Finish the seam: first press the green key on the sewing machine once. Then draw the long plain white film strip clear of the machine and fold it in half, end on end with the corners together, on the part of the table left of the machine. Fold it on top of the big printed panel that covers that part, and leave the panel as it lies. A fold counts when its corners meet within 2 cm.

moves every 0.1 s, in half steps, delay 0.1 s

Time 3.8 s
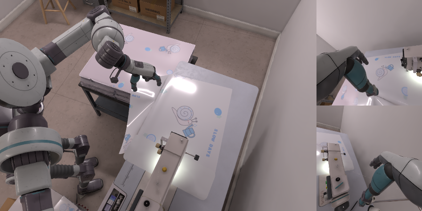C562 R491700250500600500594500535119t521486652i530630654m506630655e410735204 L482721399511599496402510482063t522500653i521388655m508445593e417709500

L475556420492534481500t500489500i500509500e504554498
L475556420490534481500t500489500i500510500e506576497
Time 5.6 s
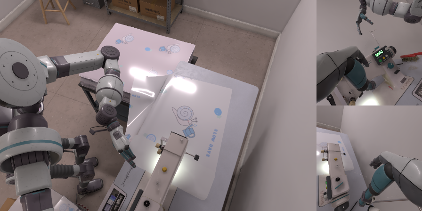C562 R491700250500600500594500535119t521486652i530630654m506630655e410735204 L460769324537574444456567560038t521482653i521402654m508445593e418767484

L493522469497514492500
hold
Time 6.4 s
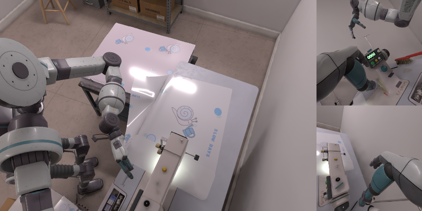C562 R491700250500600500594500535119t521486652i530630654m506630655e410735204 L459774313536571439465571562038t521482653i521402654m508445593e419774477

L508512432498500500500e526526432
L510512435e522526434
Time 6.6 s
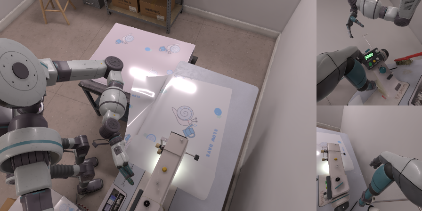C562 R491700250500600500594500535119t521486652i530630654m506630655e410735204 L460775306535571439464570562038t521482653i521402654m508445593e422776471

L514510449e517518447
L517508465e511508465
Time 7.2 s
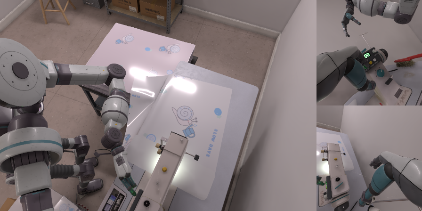C562 R491700250500600500594500535119t521486652i530630654m506630655e410735204 L463777296535571438465571561038t521482653i521402654m508445593e426779459

hold
L504500496
R500500500 L508500495
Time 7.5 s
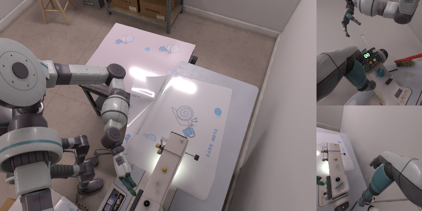C562 R491700250500600500594500535119t521486652i530630654m506630655e410735204 L463777296535570438465571561038t521482653i521402654m508445593e426779459

L512498495
L512500497
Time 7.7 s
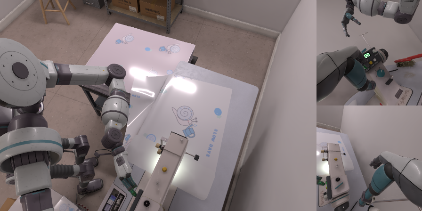C562 R491700250500600500594500535119t521486652i530630654m506630655e410735204 L464777296535570438465571561038t521482653i521402654m508445593e427779459

L512500497
L512500495
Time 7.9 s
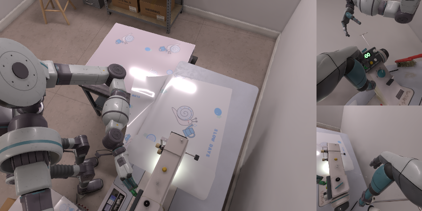C562 R491700250500600500594500535119t521486652i530630654m506630655e410735204 L465777295535570438465571561038t521482653i522403654m508445593e427779458

L498502502i499497500
hold
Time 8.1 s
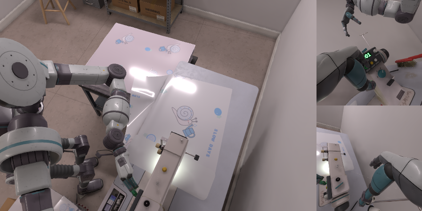C562 R491700250500600500594500535119t521486652i530630654m506630655e410735204 L465777295535570438465571561036t521482653i522406654m508445593e428778458

Li499495500
hold
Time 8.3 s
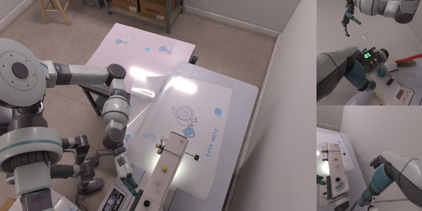C562 R491700250500600500594500535119t521486652i530630654m506630655e410735204 L464777295535570438465571561038t521482653i522403654m508445593e427779459

hold
Li499496500
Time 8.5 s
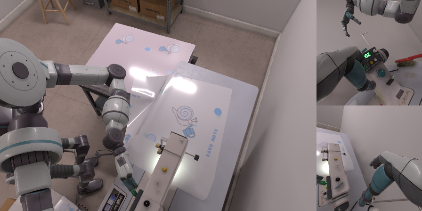C562 R491700250500600500594500535119t521486652i530630654m506630655e410735204 L465777295535570438465571561038t521482653i522403654m508445593e427779458

L496500502
L483500507i499496501
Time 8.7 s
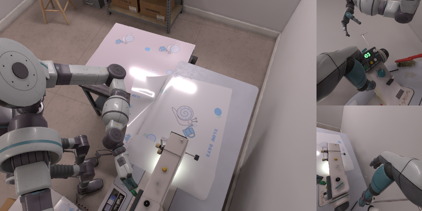C562 R491700250500600500594500535119t521486652i530630654m506630655e410735204 L465777295535570438465571561038t521482653i522402654m508445593e427779458

L475500516
L472500524i500500501
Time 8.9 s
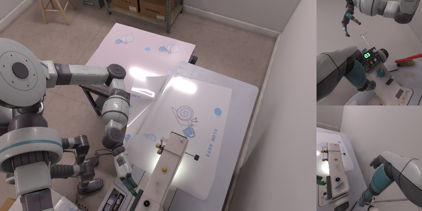C562 R491700250500600500594500535119t521486652i530630654m506630655e410735204 L463777296535570438465571561039t521482653i521400655m508445593e426779459

L476500524i500503499
Li501503499
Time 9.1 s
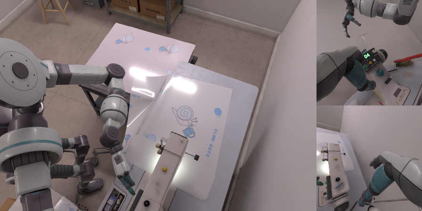C562 R491700250500600500594500535119t521486652i530630654m506630655e410735204 L460777298535570438465571561040t521482653i521399655m508445593e424781461

L498500504500500502500
hold
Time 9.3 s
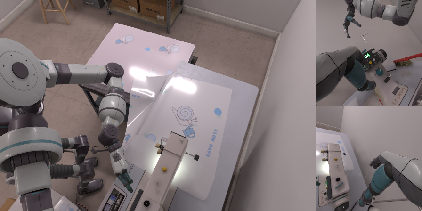C562 R491700250500600500594500535119t521486652i530630654m506630655e410735204 L459777300536570438465571561039t521482653i521401654m508445593e423781463

hold
L489508515500494498500
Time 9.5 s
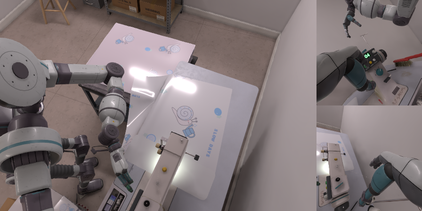C562 R491700250500600500594500535119t521486652i530630654m506630655e410735204 L459777300535571438464571561039t521482653i522402654m508445593e423781463

L477518536498490498500e456540522
L465532559498484498500e427562536
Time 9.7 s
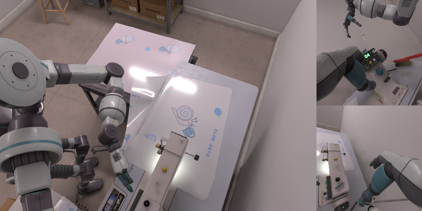C562 R491700250500600500594500535119t521486652i530630654m506630655e410735204 L458778301536570439464571560039t521482653i522402654m508445593e422782464

L458540573498478498500e402576542
L453544578498476498500e384582540
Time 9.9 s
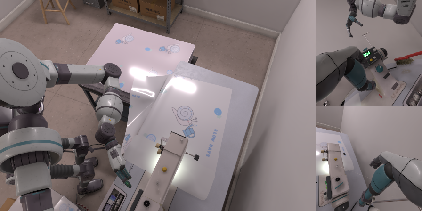C562 R491700250500600500594500535119t521486652i530630654m506630655e410735204 L455781307540570440461572558039t521482653i522402654m508445593e415788467

L453544578498476496500e376574540
L455546578498476496500e370566539
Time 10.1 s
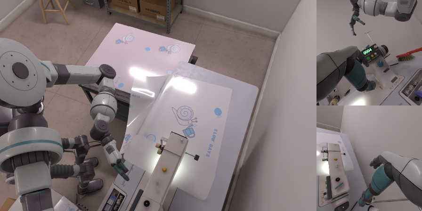C562 R491700250500600500594500535119t521486652i530630654m506630655e410735204 L451785315545569443457572554039t521482653i522402654m508445593e403797472

L457548579498476498500e366558537
L461552579498476498500e363548534
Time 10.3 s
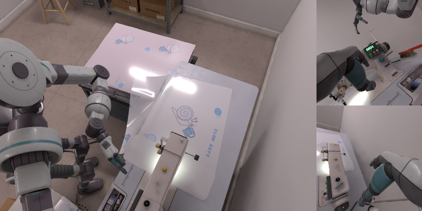C562 R491700250500600500594500535119t521486652i530630654m506630655e410735204 L447789324551568447453574549039t521482653i522402654m508445593e390803477

L467554578498476496500e361536532
L473558576498476496500e361526530
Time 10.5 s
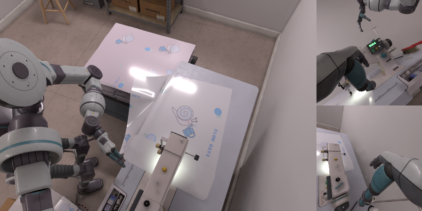C562 R491700250500600500594500535119t521486652i530630654m506630655e410735204 L443794332555567451450574545039t521482653i522402654m508445593e376808481

L477560576498478498500
L479564577498480498500
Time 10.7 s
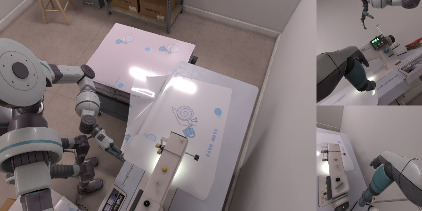C562 R491700250500600500594500535119t521486652i530630654m506630655e410735204 L440800340560566455447575540039t521482653i522402654m508445593e362811484

L482564573500480496500
L485554561500482496500e399502509
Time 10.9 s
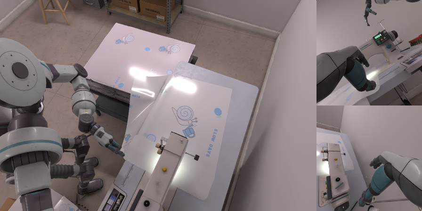C562 R491700250500600500594500535119t521486652i530630654m506630655e410735204 L438806349563565459445576535039t521482653i522402654m508445593e348812487

L490540545500486498500
L496522524
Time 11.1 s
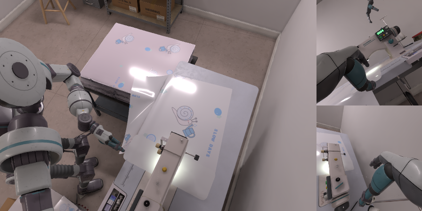C562 R491700250500600500594500535119t521486652i530630654m506630655e410735204 L437812356567565463444576532039t521482653i522402654m508445593e337812489

hold
hold
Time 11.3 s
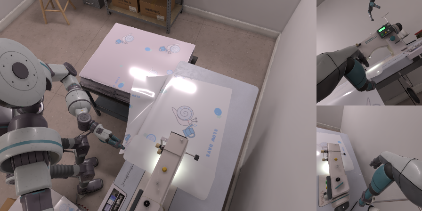C562 R491700250500600500594500535119t521486652i530630654m506630655e410735204 L436815359568564465443576530039t521482653i522402654m508445593e333811489

hold
L514512497t500499500i499502500
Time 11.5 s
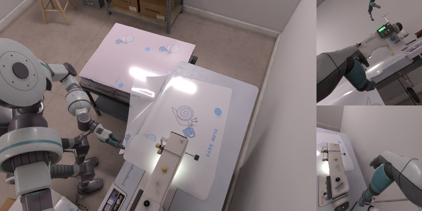C562 R491700250500600500594500535119t521486652i530630654m506630655e410735204 L436815359568564465443576530039t521482653i522402654m508445593e332811489

L527522494498498500500t500495500i500505500
L537524489
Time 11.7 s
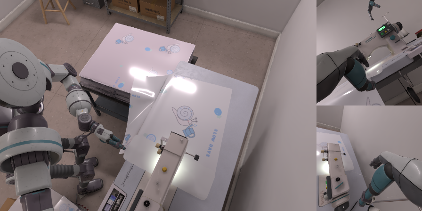C562 R491700250500600500594500535119t521486652i530630654m506630655e410735204 L438817358568564465443577530038t521482653i521403654m508445593e333812489

L537518485500500500500t500496500i500505500
L535510485t500497500i500504500
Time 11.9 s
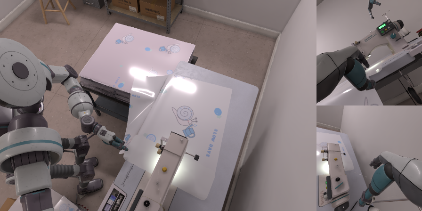C562 R491700250500600500594500535119t521486652i530630654m506630655e410735204 L442819357568564465443577529032t521478653i522406654m508445593e334814486

L529504488t500497500i500504500e533504491
L521498492t500497500i500504500
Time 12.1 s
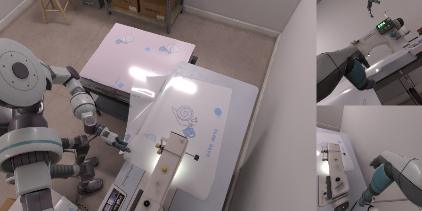C562 R491700250500600500594500535119t521486652i530630654m506630655e410735204 L446820355568564465443577529030t521477653i522408654m508446593e337815484

L515494493t500496500i500504500
L508490495t500496500i500504500
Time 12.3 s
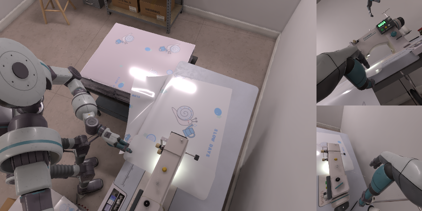C562 R491700250500600500594500535119t521486652i530630654m506630655e410735204 L448819355568564465443577529027t521475653i522410654m508446593e340815484

L506486497t500496500i500504500
L508482501t500496500i500504500
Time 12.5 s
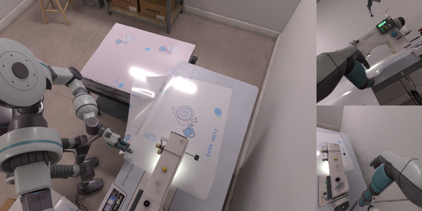C562 R491700250500600500594500535119t521486652i530630654m506630655e410735204 L448818354568564465443577529023t521473653i522412655m508446593e342815483

L510480505t500496500i500504500
L511484511t500496500i500504500
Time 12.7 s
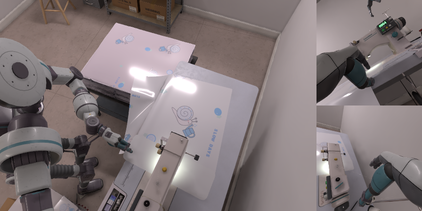C562 R491700250500600500594500535119t521486652i530630654m506630655e410735204 L449816354568564465443577529020t521470653i522415655m508446593e343815483

L513488517t500496500i500504500
L512492521t500496500i500504500e508486519
